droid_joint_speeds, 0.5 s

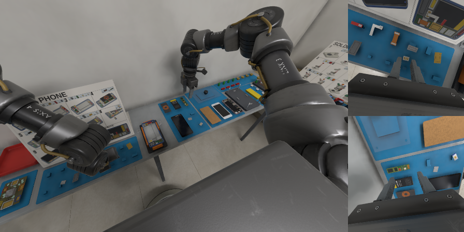R joints 109 30 -126 78 -68 22 44, 609 -336 105, 0 0 -100, -100 -4 0, 60. L joints 108 2 -133 139 -68 -32 50, 411 165 36, 40 9 -91, 15 -99 -3, 24. Torso joints 635. Base. Camera 120 -33 565, 59 -26 -77, -40 -92 0

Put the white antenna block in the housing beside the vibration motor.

[0.00, 0.01, 0.00, 0.01, 0.00, 0.00, 0.00, 0.46, -0.08, 0.45, 0.16, -0.51, 0.30, 0.87, -0.94, 0.78, 0.000, 0.000, 0.000, 0.000]
